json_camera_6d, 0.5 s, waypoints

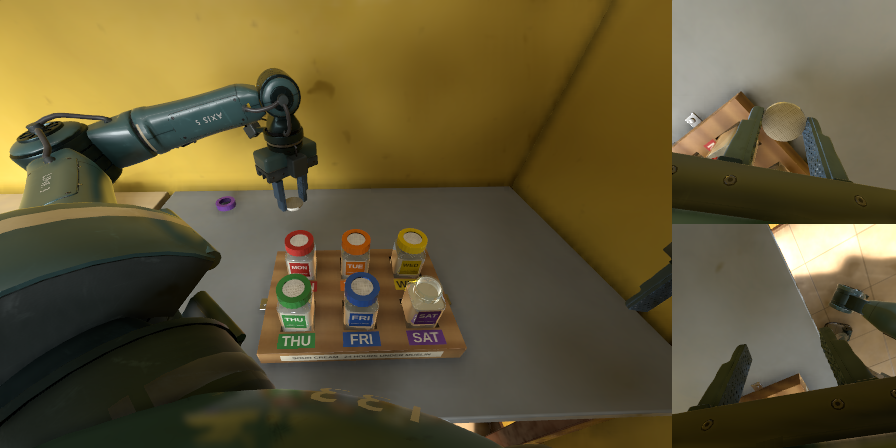R 368 122 277, 0 76 65, -22 64 -74, 70. L -93 -52 535, 0 75 66, 75 -44 50, 41. Base. Head 40 41. Camera 442, 0 -75 -66
{"right": {"position": [0.368, 0.122, 0.277], "rotation": [0.975, 0.144, -0.171, -0.224, 0.637, -0.738], "gripper": 0.070}, "left": {"position": [-0.093, -0.052, 0.535], "rotation": [-0.666, -0.497, 0.556, 0.746, -0.440, 0.500], "gripper": 0.041}, "base": [0.000, 0.000, 0.000], "head": [0.698, 0.717]}

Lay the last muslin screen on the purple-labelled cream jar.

{"right": {"position": [0.368, 0.122, 0.277], "rotation": [0.975, 0.145, -0.171, -0.224, 0.637, -0.737], "gripper": 0.070}, "left": {"position": [0.058, -0.002, 0.420], "rotation": [-0.667, -0.494, 0.558, 0.745, -0.441, 0.500], "gripper": 0.036}, "base": [0.000, 0.000, 0.000], "head": [0.698, 0.717]}
